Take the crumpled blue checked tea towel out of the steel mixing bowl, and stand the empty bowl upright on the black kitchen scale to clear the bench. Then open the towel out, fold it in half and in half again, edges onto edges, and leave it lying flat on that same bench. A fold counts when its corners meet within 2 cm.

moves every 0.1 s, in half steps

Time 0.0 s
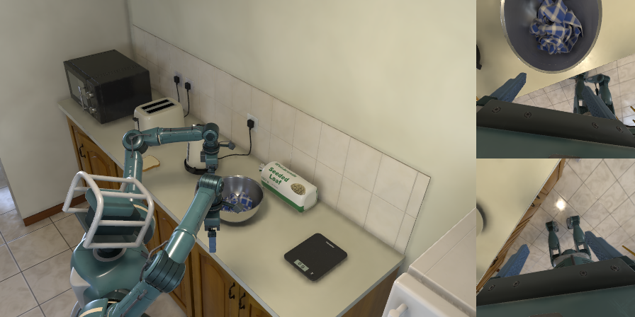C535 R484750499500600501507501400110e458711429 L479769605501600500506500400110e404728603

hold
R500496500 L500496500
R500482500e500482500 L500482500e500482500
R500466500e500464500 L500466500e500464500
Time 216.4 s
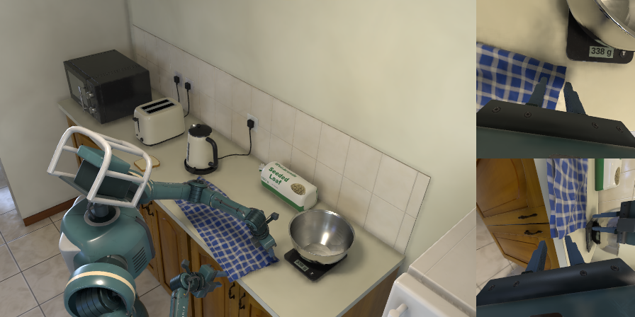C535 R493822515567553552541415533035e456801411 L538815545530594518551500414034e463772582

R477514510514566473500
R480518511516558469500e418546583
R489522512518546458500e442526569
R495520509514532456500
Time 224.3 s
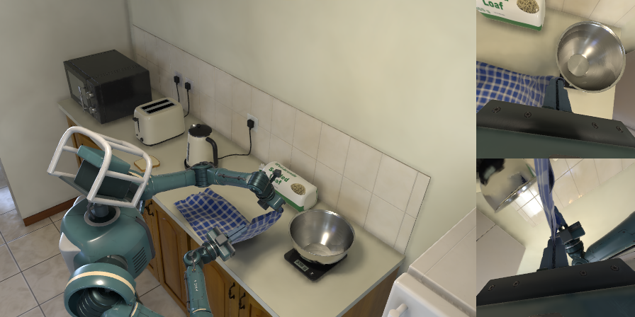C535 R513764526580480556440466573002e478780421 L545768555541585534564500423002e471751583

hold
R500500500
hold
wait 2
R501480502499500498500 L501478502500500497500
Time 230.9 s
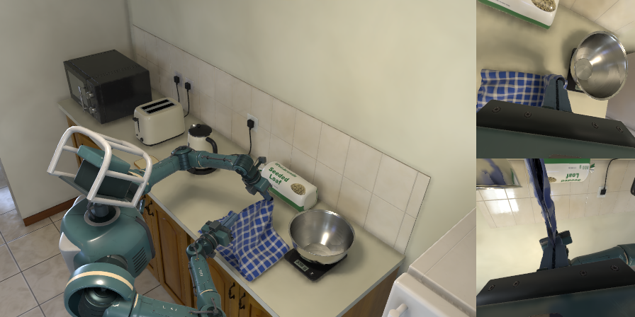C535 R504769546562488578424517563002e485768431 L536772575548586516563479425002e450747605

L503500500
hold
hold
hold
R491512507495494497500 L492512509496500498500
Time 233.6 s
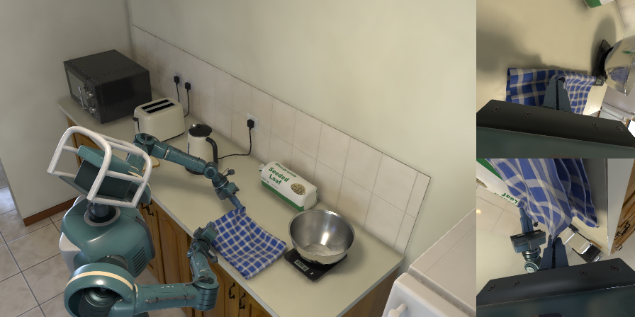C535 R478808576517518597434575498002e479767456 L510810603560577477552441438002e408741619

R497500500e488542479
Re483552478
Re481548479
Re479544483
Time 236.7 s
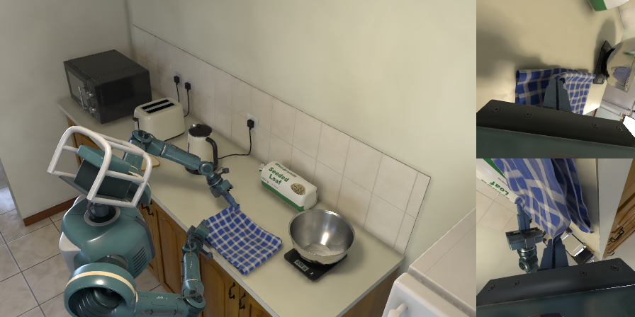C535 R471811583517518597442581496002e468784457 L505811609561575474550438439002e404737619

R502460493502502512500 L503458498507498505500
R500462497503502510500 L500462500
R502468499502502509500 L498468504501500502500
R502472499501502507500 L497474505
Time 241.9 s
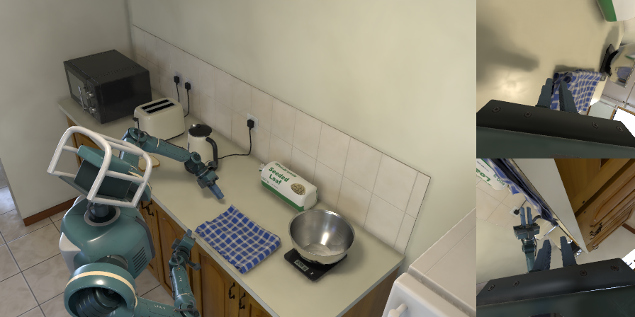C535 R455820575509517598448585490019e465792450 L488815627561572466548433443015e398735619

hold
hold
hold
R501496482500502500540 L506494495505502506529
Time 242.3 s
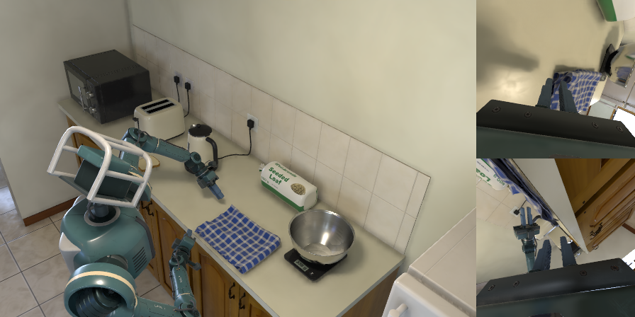C535 R455820575509517598448585490019e464792450 L489816627560572466548433443015e398735619

R505492461500502500540 L511486488511504514500
R508490443500500500540 L517476479517504522500
R511488437500498500540 L520468477523504525500
R515488432500498500539 L524468476524504527500
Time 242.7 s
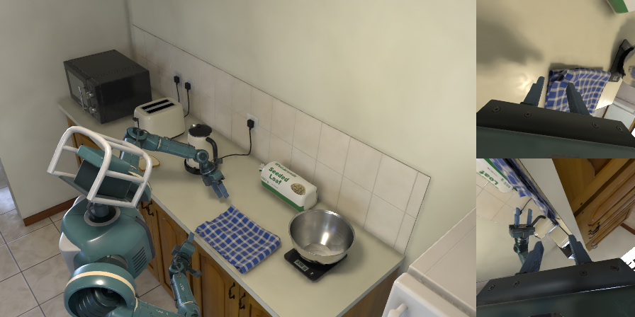C535 R457818563509517598448585490054e469790440 L492810622547585475555450434044e399734619

R524488430500496500500 L524474476525504529500
R532488428500494500500e516488421 L527486473525504531500
R538488429500494500500e509490419 L530500471525502531500
R532492441500496500500e502494432 L532510470522502531500
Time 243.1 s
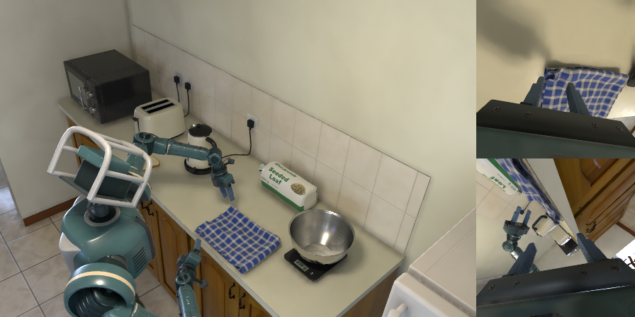C535 R464815548505518598449585488080e473787424 L498808617526596490562475426044e408740619

R524494456500496500500e497496448 L532512470522502531500
R513496477 L530514471521502529500e576556483
L527518473520500525500
L514532486512500516500
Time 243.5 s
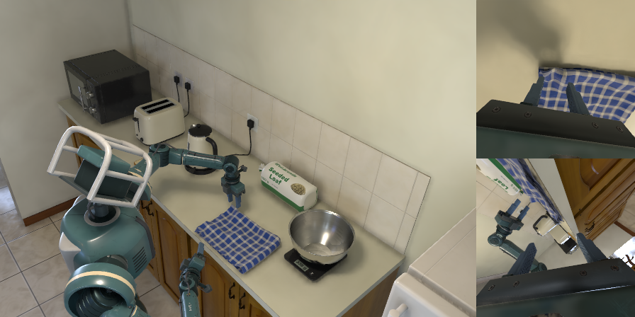C535 R466815543504518598449585487080e473787417 L504811611507600503565498424044e424751616

L506540498
L498546507501500502500
L497542510
L497536510
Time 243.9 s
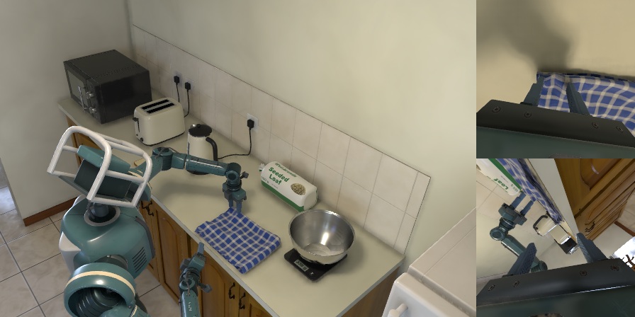C535 R466815544504517598449585487080e473787417 L504820612505600505565500424044e427754615

L496532508
L499528506
L500522503
L500514500
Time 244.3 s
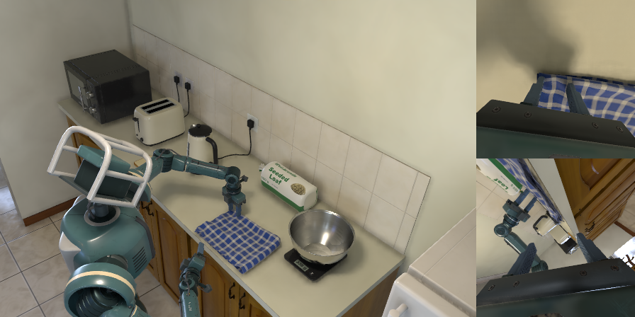C535 R466815544504517598449585487080e473787417 L504826613506600504565500424044e427756614

L498502501
L500484500
L500468500
L500454497
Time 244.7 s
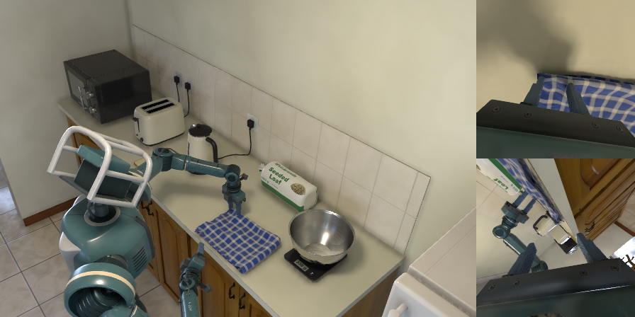C535 R466815544504517598449585487080e473787417 L504822613506600505565500424044e426755614

L500450497
L500452497
L500464497
L500480500
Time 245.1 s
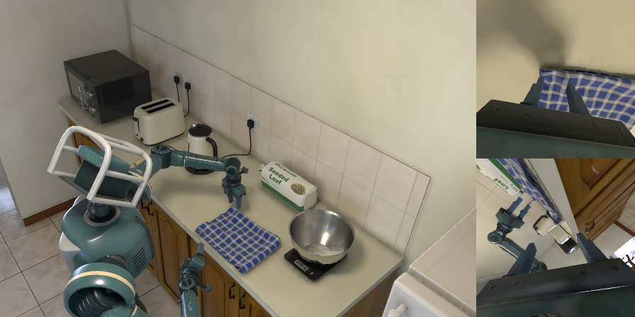C535 R466815544504517598449585487080e473787417 L503813612506600505565500424044e426753615

hold
hold
hold
L491494502493500495536
L481488505487500490500
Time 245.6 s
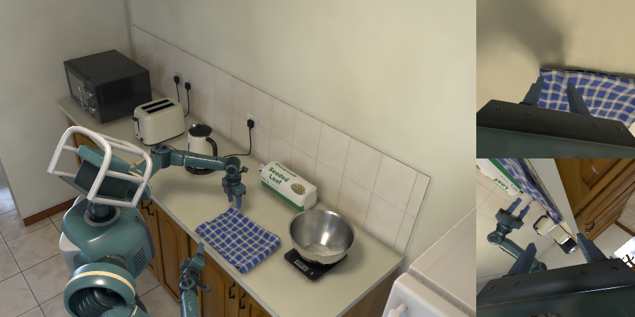C535 R466815544504517598449585487080e473787417 L503812613507600503565498424050e424752616

L469482509479500483500
L462480510474500480500
L457474511471500477500
L457472511470500475500
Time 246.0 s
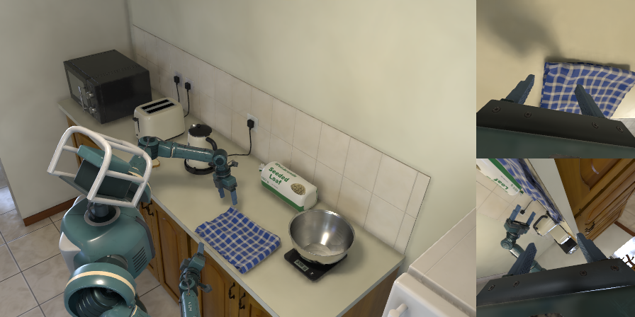C535 R466815544504517598449585487080e473787417 L496808615520597486563476426080e410742619

L456478509470500475500
L457484506470502478500
L451492503470502478500
L449500500468502479500
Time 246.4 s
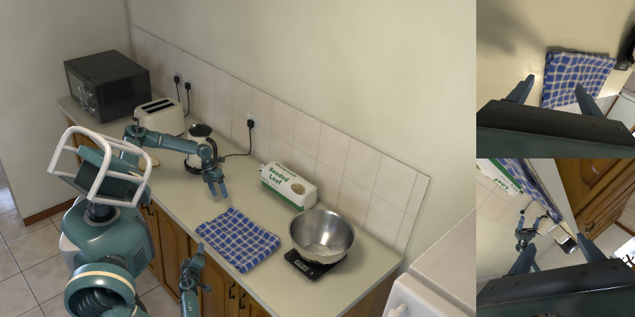C535 R466815544504517598449585487080e473787417 L486804616536587466555451433080e398730618

L448504498468502479500
L449504497470502478500
L448504498470502478500e464502493
L448502498470502478500e463524496
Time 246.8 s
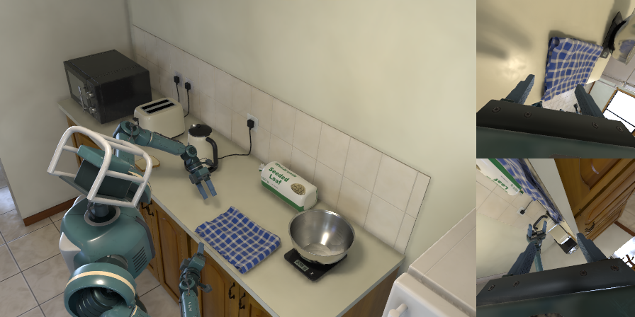C535 R466815544504517598449585487080e473787417 L475805616548571448545430445080e391727617

L455500498474502480500e461538495
L462502497478502485500e463546496
L466504496480502488500e465548495
Re499500498 L470504498483502488500e472546494
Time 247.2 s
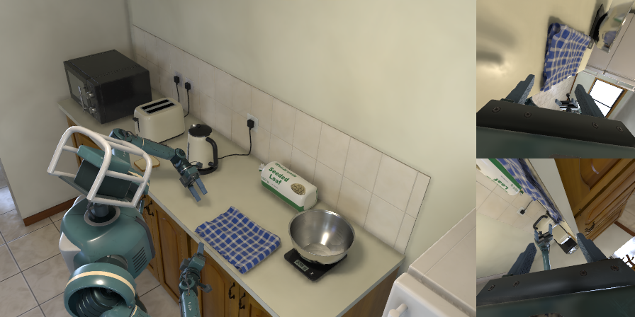C535 R466815544504517598449585487080e473787417 L467806615555555437535416458080e383735616

R500500500 L473504498484502490500e477540490
L483502498e485524494
L493500498496502498500e496510498
hold
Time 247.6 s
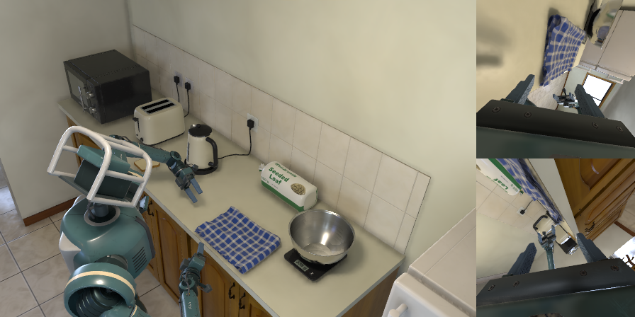C535 R466815544504517598449585487080e473787417 L463806615557547432530412464080e380741614

hold
L517498489507502499460
L534498475517506499460
L553496461526510500460
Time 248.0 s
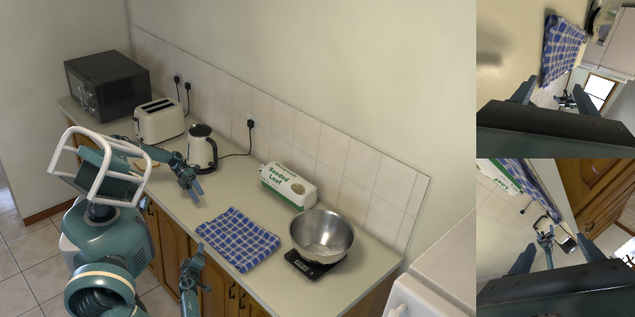C535 R466815544504517598449585487080e473787417 L466806613556550434529414459067e381740615

L564494452532512498460
L572492446535512495460
L573492444536512497467
L573492447534514498500
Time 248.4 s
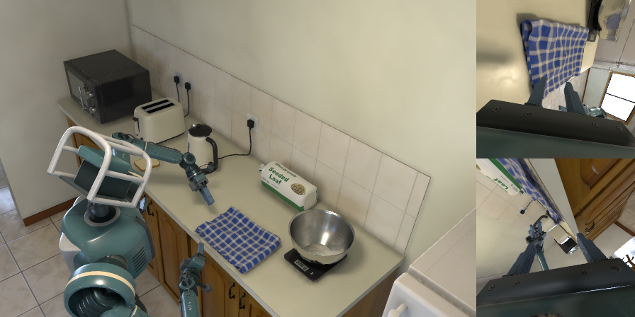C535 R466815544504517598449585487080e473787417 L480804602551564443523426437031e386738616

L573492447534514498500
L574492449536514497500
L573490447536512497500
L573490450536512497500
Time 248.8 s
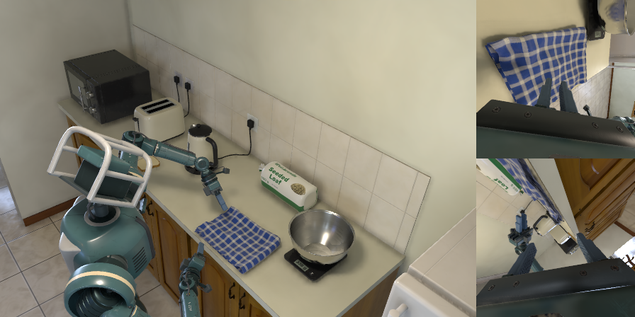C535 R466815544504517598449585487080e473787417 L496803591547577456515444418016e398738619

L573492450536514497500
L577494449536514497500
L580498449534514498500
L585506450534512498500e610504484
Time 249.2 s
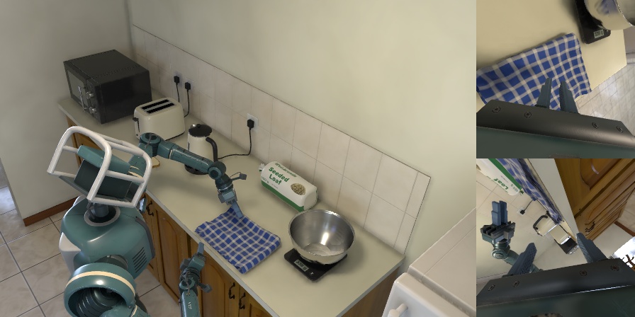C535 R466815544504517598449585487080e473787417 L512801580545585472505467406016e417740618

L590514452532512498500e614500473
L591522454530514499500e620500461
L590532456528512500500e617502451
L593534459527512502500e608508443
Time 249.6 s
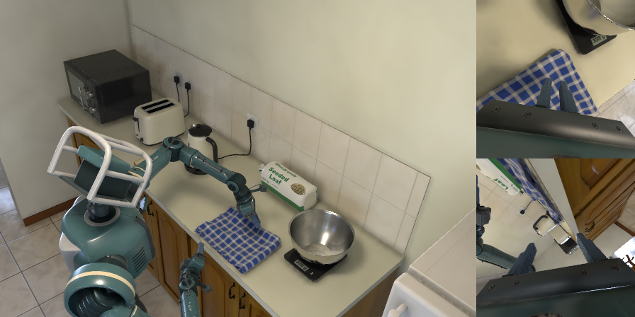C535 R466815544504517598449585487080e473787417 L531806570543589487497488401016e442741611

L585536463524510501500e598514437
L563544473516506500500e569520448
L542552485508504501500e546520461
L522548495503502500500
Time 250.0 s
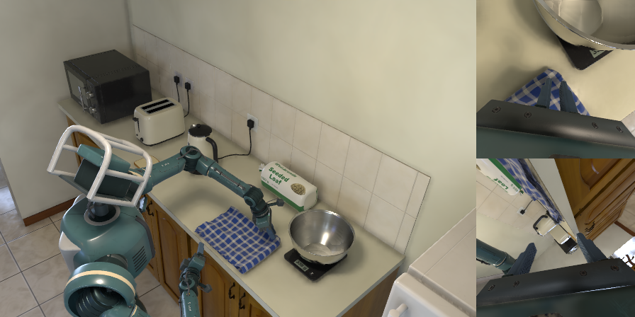C535 R466815544504517598449585487080e473787417 L545814564542591496491500400016e458744600

L512540498
L507534499
L504534499
L504530499
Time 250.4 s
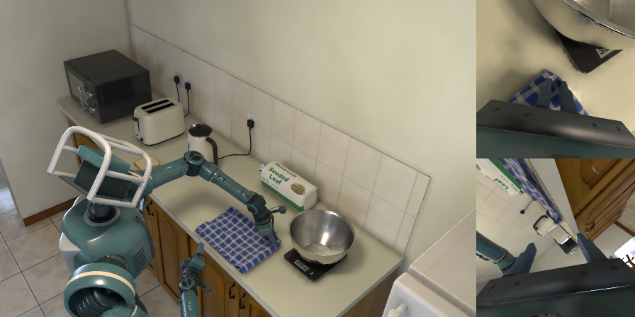C535 R466815544504517598449585487080e473787417 L547822564542591496491500400016e460748597

L504524499
L502512499
L500502500
L494482502
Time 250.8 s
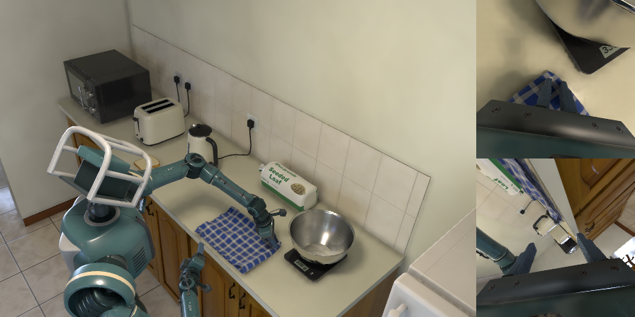C535 R466815544504517598449585487080e473787417 L547825563542591496491500400016e461749596

L488460504
L475438504
L463428504
L460436504e468466530
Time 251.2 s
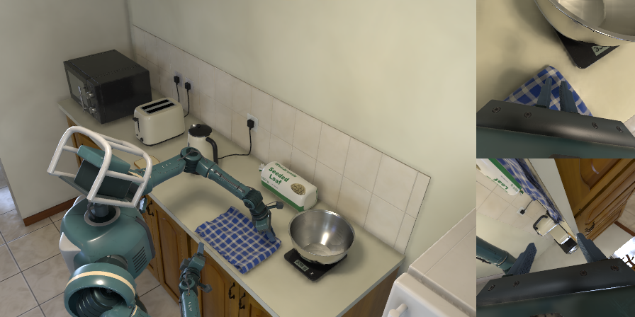C535 R466815544504517598449585487080e473787417 L543814564542591496491500400016e456744601

L465454505
L480476503
hold
hold
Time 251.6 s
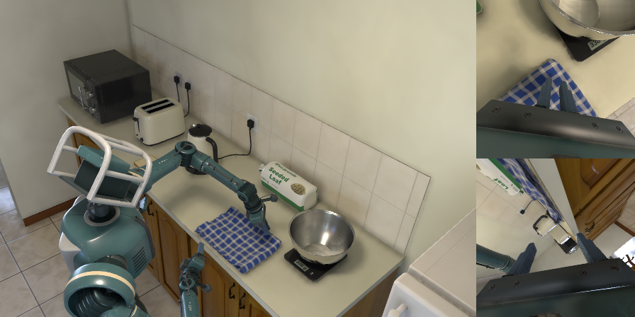C535 R466815544504517598449585487080e473787417 L538807565542591496491500400016e452741605

L502500499
L498496501500500500540
L486484508500500500540
L474470518500500500540
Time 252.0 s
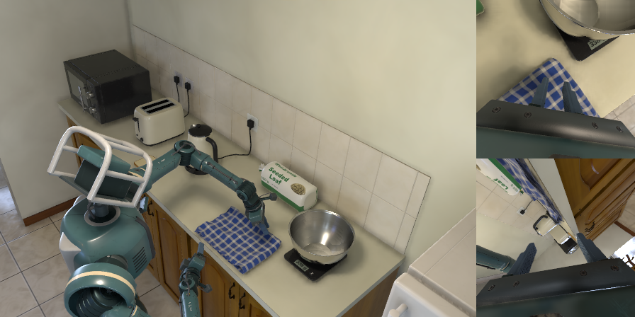C535 R466815544504517598449585487080e473787417 L536805566542591496491500400033e451740605

L459452532500500500540
L445438541500500500540
L439430546500500500534
L439430546
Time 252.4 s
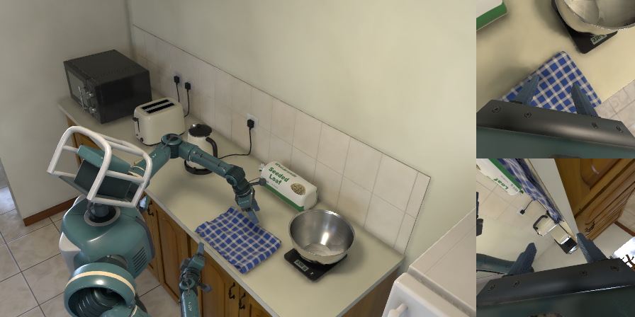C535 R466815544504517598449585487080e473787417 L525792574543590496491500400069e438737612

L441432544
L442434543
L452448536
L467464523
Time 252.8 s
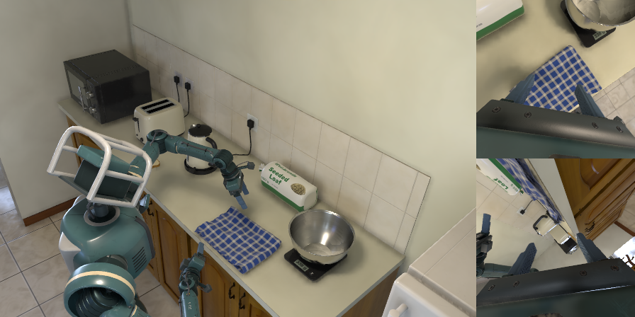C535 R466815544504517598449585487080e473787417 L514780582542590496491500400080e424735617

L483482511
L495494504
hold
hold
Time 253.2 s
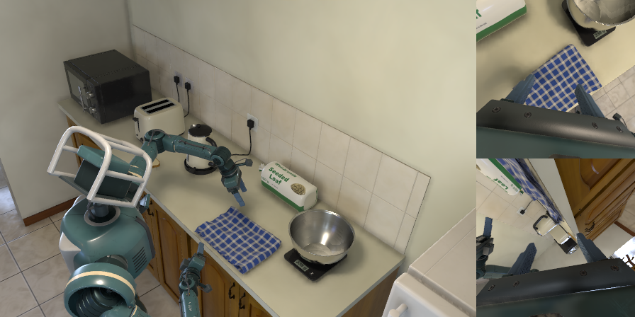C535 R466815544504517598449585487080e473787417 L512779583542591496491500400080e422735618

hold
hold
hold
hold
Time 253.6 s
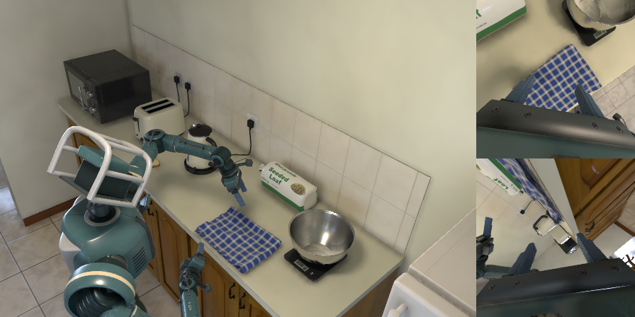C535 R466815544504517598449585487080e473787417 L512779583542591497491500400080e422735618

hold
hold
hold
hold
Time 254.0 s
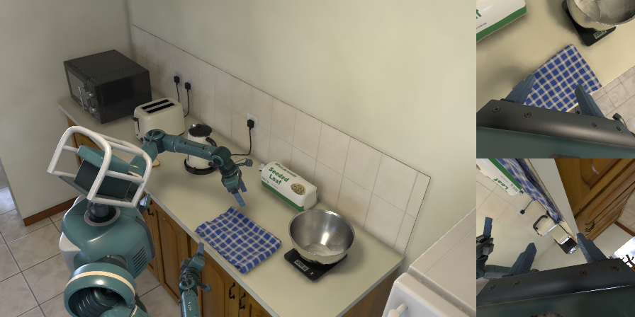C535 R466815544504517598449585487080e473787417 L512779583542591497491500400080e422735618

done
